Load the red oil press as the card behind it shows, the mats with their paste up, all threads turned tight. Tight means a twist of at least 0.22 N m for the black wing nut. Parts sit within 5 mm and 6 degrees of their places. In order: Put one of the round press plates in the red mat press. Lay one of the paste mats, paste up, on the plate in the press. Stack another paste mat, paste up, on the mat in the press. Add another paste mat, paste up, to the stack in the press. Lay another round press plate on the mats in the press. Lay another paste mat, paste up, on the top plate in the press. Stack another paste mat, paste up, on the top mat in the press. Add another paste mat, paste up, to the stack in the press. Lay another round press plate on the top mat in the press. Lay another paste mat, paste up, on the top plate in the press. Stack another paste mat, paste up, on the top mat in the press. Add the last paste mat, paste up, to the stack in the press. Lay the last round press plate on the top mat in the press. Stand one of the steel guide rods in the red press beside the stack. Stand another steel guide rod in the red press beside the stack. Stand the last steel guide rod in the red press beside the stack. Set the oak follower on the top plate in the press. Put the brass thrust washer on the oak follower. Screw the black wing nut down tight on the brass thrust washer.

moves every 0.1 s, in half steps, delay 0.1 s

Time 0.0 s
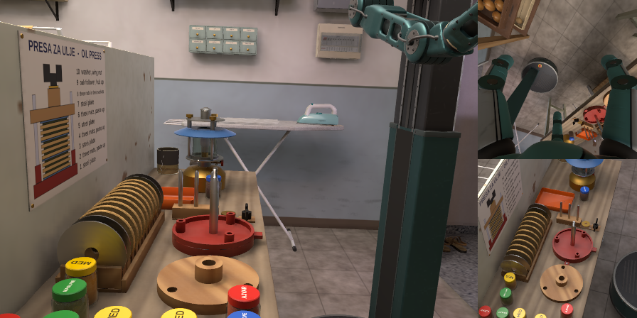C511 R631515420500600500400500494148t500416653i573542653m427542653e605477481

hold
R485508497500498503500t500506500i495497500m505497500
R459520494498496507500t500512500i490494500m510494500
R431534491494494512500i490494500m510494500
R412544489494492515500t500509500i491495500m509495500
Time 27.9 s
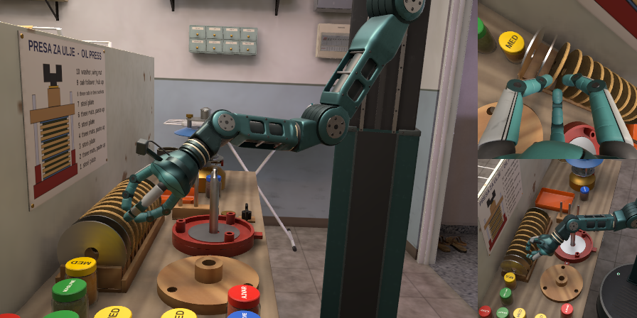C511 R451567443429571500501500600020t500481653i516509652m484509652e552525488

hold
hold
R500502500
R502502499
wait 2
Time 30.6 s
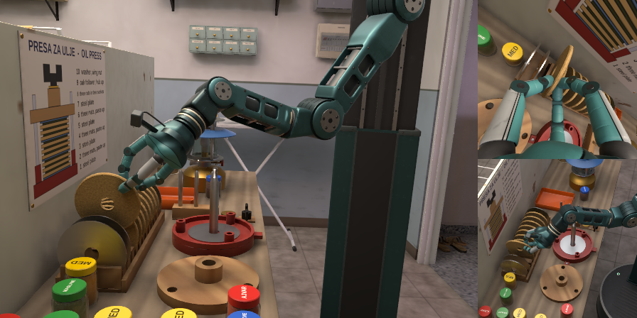C511 R452549441428569508492481598005t500484653i508504650m492504650e549522483

R572454507537490501500i492490494m508490494
R567468520538490503500i493490494m508490494
R562478527540490502500i493490494m507490494
R556486535538490503500i493490494m507489494
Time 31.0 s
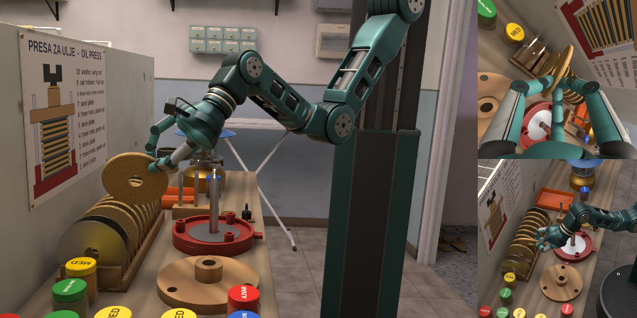C511 R466540443426564520485456589005t500484653i508504650m493504650e555525481

R552492540538492503500i493489494m507489494
R549498545539492504500t500520489i494489494m507489494
R547502547538490506500i494489494m506489494
R544506549538490506500i494489494m506489494
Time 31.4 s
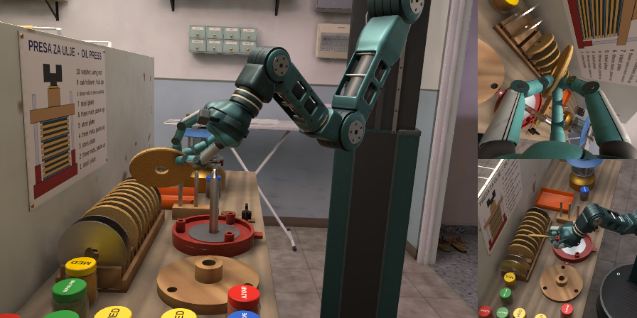C511 R476538452423556531481434573005t500484653i508504650m493504650e563529483

R543508553538490506500i494489494m506489494
R541508554538492506500i495489494m505489494
R542512556538490506500i495489495m505489495
R543514557538490506500i495489495m505489495
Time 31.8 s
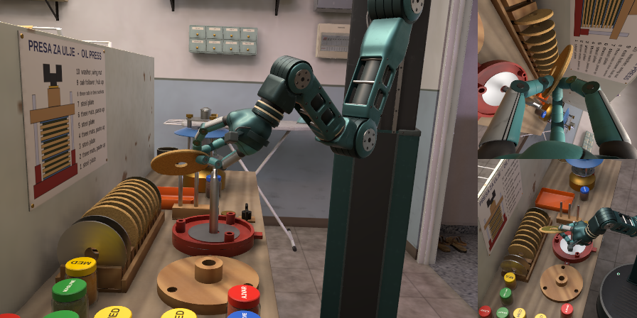C511 R485539463418543538480417551005t500485653i508504650m492504650e572533489

R545516559536490507500i496489495m505489495
R546518558536490507500i496489495m504488495
R549522558538490506500t500521488i496489495m504488495
R547524552534490504500i496489495m504488495
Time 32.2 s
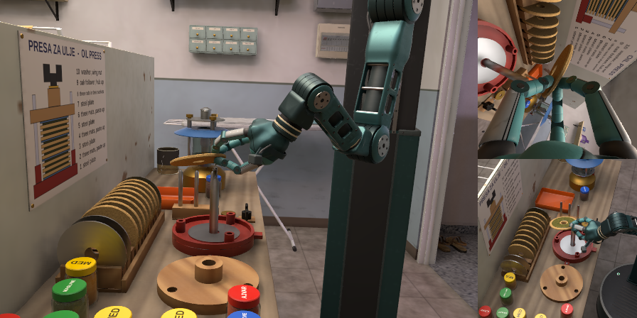C511 R494542475413529541481405526005t500485653i508504650m492504650e585537499

R541520544528490503500i497488495m504488495
R528512529517494502500i497488495m504488495
R513506513508498501500i497488495m504488495
Ri496488495m504488495
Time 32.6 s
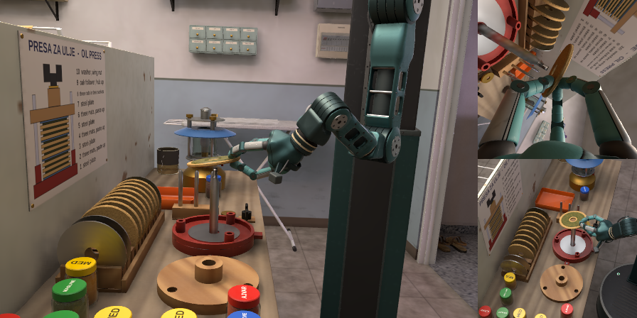C511 R501545483411521540481402509005t500485653i508505650m492504650e592538507

Ri497489496m504488495
Ri497489496m504488495
R500512500i497489496m504488495
R501532502499500498500i497489496m504488495
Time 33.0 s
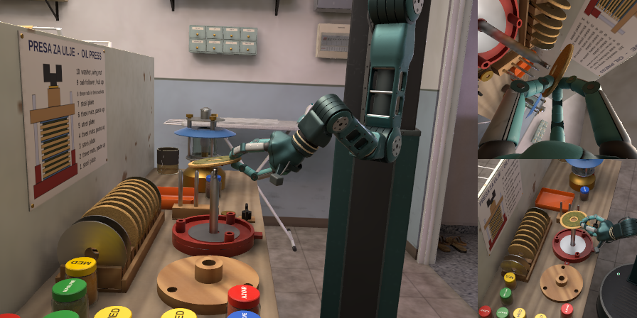C511 R501546483411520540481402508005t500485653i508505650m492504650e592538507

R501550502498500494500i497489496m504488495
R498558501497500493500i497489496m504488495
R497566500497500493500i497489496m504488495
R500578500495500491500i497489496m504488495
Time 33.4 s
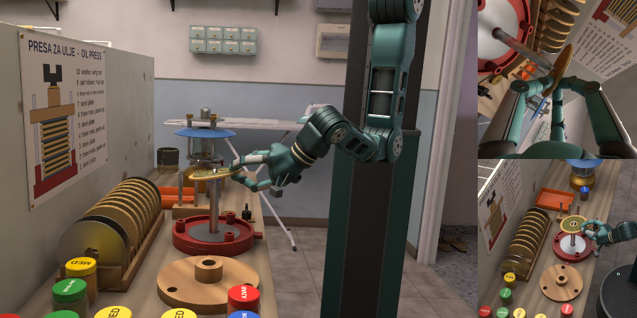C511 R501556483412524540478403510006t500485653i508505650m492504650e593538508

R500582500495500491500i497489496m504488495
R498582501495500491500i497489496m504488495
R498570501i497489496m504488495
R500558500497500497500t500520489i495491496m505491496
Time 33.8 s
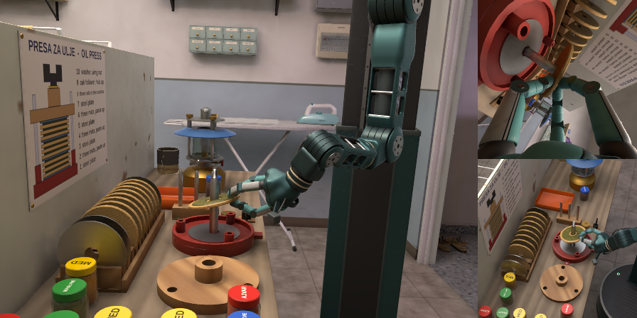C511 R501573483413531539472405513006t500485653i508505650m492504650e594538508

R500542500497500493500t500510495i498495498m502495498
R496528501492500483500t500499500i501500500m500500499
R494516502488500476500m499500500
R494512502489500473500t500499500i502501500m498501500
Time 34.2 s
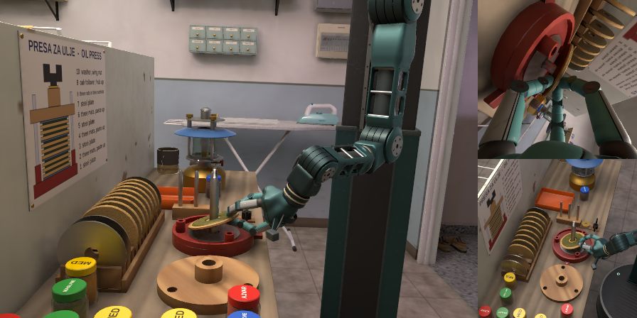C511 R500582483416539538465408516007t500483653i508505650m492505650e592538507

R494508502491500479500t500499499i503501500m497501500
Rt500498499i504502500m496502500
Rt500497499i504502500
Ri502501500
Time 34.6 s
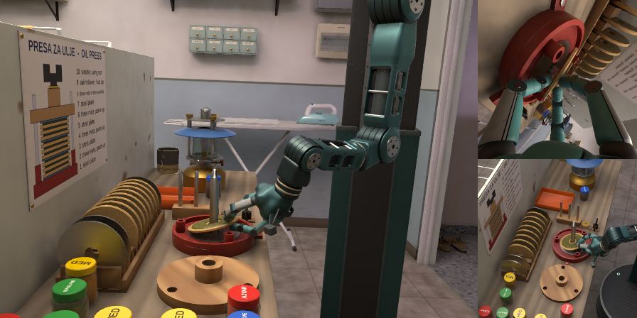C511 R500583484421550536454414521015t500479653i512507650m489507650e590538505

hold
R501502502498500494500
R498508501493500482500
R500510500487500474500
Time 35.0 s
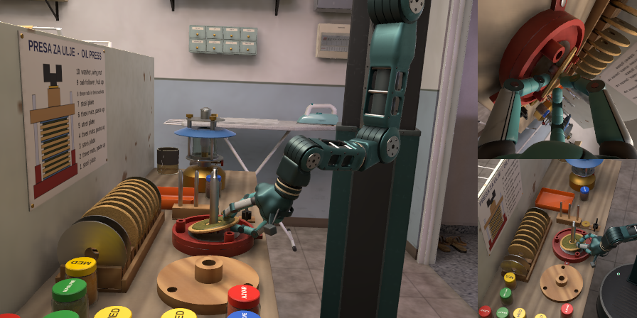C511 R500584484423553535452415522017t500478653i512507650m488507650e589538505

R509508495487500474500t500501500
R521500491489500480500t500503498i502501501m499501501
R530486486491502492500t500507497i498499499m503499499
R527476483487508500500t500503500i504502503m496503503
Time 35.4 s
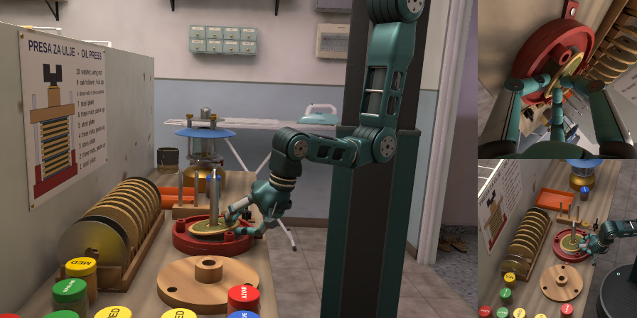C511 R503584482432567530440426529016t500480651i513507650m488507650e588538504

R512472483480514503500t500501500i501501501m498501501
R487472480471520505500t500498501i504502502m495503502
R464472475468522508500t500499501
R447474466466522509500
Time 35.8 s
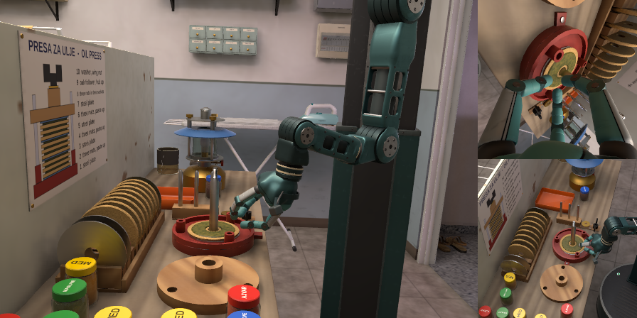C511 R503579478433570527446430547019t500481652i515509652m485509652e587538504

R438476460465522508500
R432476457467522506500
R427474456468520508500
R424476456466520509500
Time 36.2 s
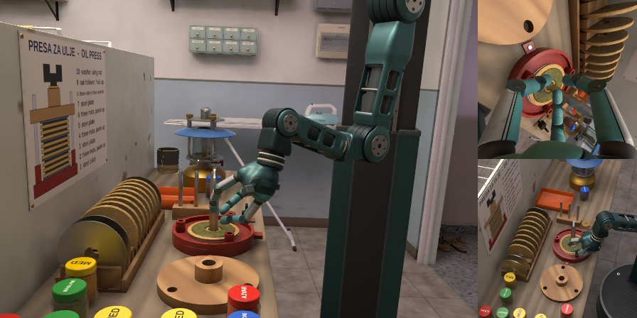C511 R488574469433572520460443572021t500481653i516509652m483510652e577536499

R419476457465520508500
R419476457464520506500
R421476458465520508500
R425480460465520508500
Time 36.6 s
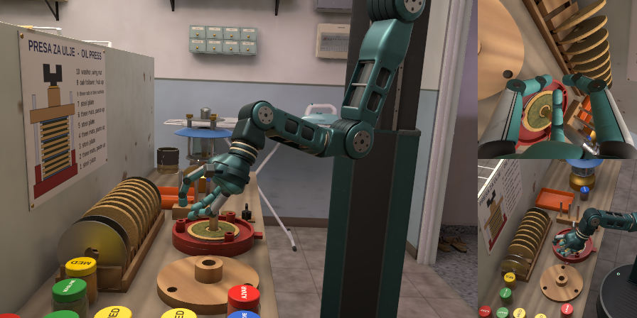C511 R474569461432573513473459587021t500481653i516509652m483510652e565533495

R426482462467520506500
R430486467467520506500
R438492473467520506500
R448502480465520505500
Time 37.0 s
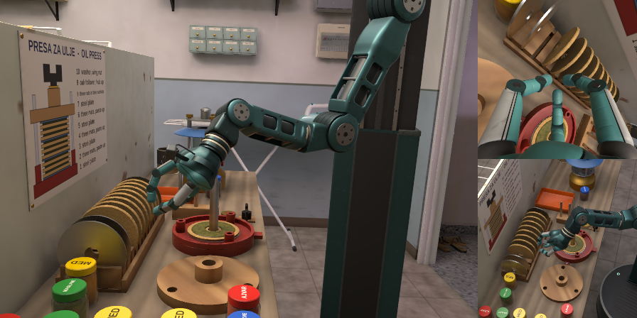C511 R458566453431572506488481597021t500481653i516509652m483510652e556528492

R460508488470518504500
R475512494477516503500
R490510500
hold
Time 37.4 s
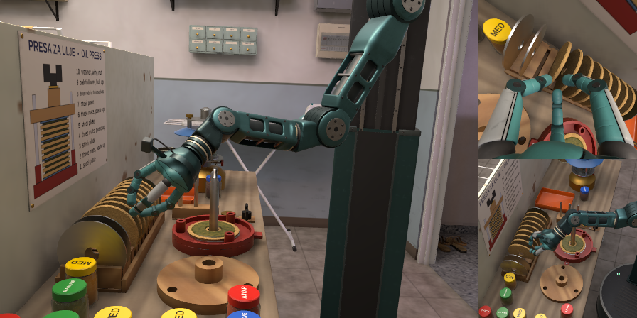C511 R451568451430571501501500600021t500481653i516509652m483510652e553527492

hold
hold
R490510500
R480520501t500504499i498499500m502499500
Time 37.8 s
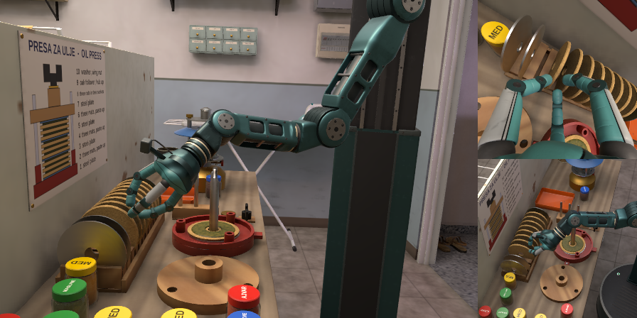C511 R450569451429571501501500600021t500481653i516509652m483510652e553527492

R474524500500498500500t500506499i497498500m504498500
R476522499t500505500
R486514498t500502500i496498500m504498500
Rt500499500i496498500m502499500
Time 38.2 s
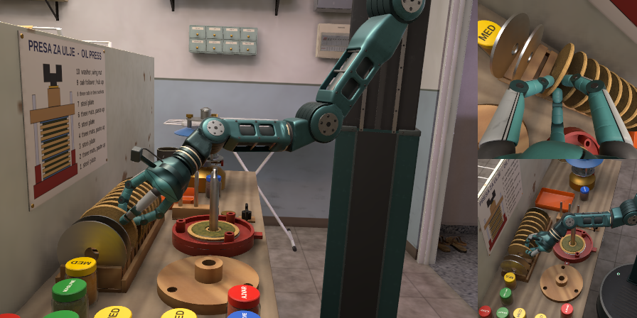C511 R446573451429571500500500600015t500485653i514508652m486508652e548524491

Ri496498500m499500500
Ri495497500
Rt500505498i496498498m505497498
Rt500511495i490494494m512493494
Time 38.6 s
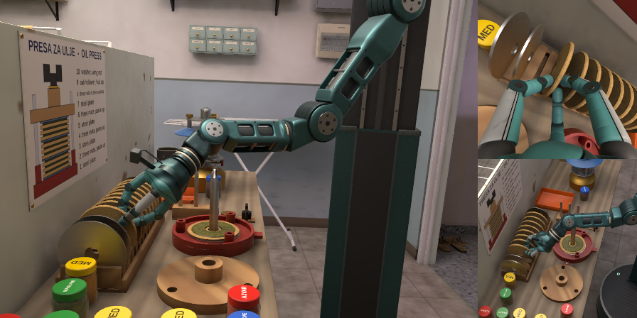C511 R446573451429571500500500600013t500483653i510506653m487508652e548524491

R500496500t500517492i485491489m519489489
R500476500t500517492i484490489
R500452500t500517491i487492491m512493492
R500432500501496502500t500516492i489493492m510493493
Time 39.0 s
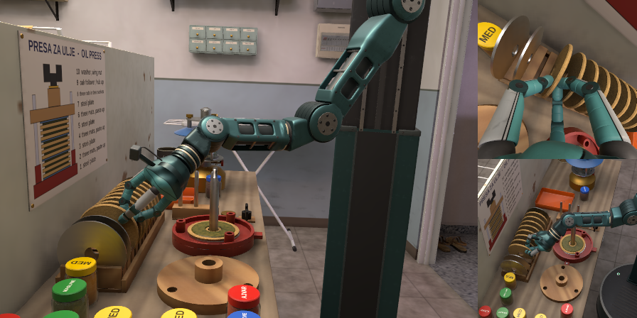C511 R446569451430571500500500600004t500484653i507504650m493504650e548524491

R501426502507492502500i490492493m510493494
R506426498515484503500i487492491m513493491
R513432494524476504500
R528438490527472504500
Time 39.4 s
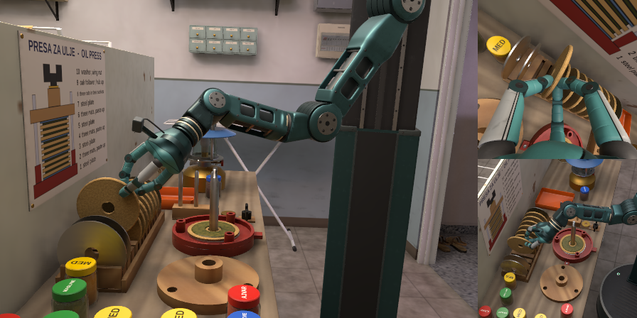C511 R448552450428569499487488598004t500484653i507504650m493504650e548523491

R541444490529472505500
R552452497532476505500
R553460506532478505500
R557470516533480507500
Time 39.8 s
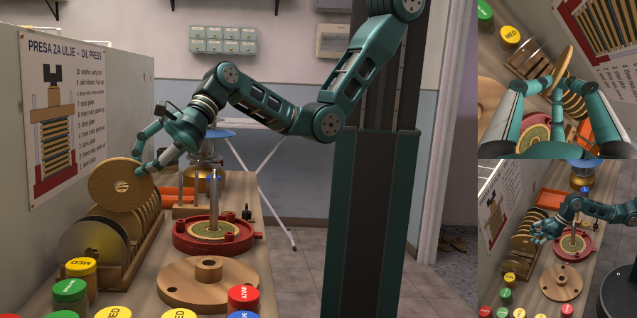C511 R457544450426567500472469591004t500484653i507504650m493504650e551525489

R557476523536482507500
R555484530536484507500
R553490534536486507500
R554496539537488508500
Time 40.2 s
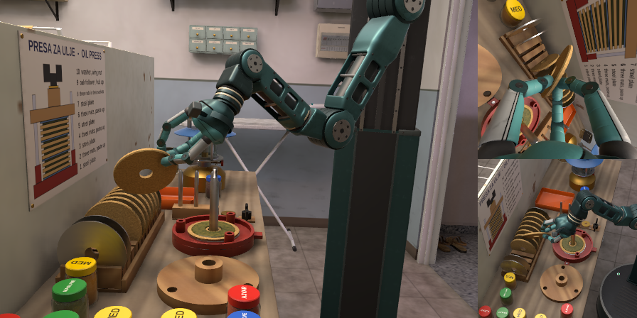C511 R468540456422562507464446576004t500484653i507504650m493504650e557528490

R554498539539490510500
R552502540539492510500
R551504541539494510500
R552508543540496512500
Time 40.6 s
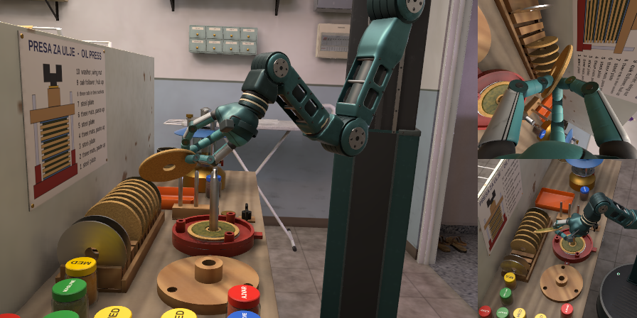C511 R479539464417553518464425556004t500484653i507504650m493504650e567533492

R553510544540498512500
R555512543538500513500
R555516543538502513500
R556520545537504514500
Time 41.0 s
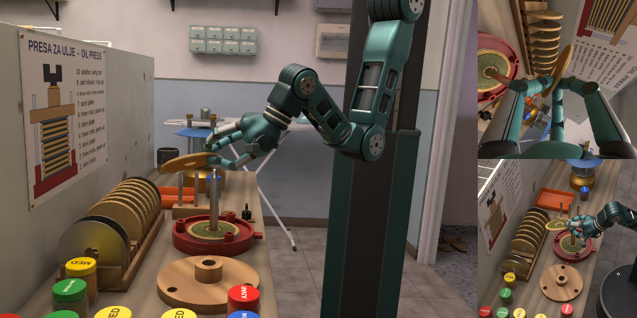C511 R491542475412537531472409530004t500484653i506504650m494504649e580536497

R556522545537504514500
R550522540533504512500
R542518533526504510500
R525510518515502506500
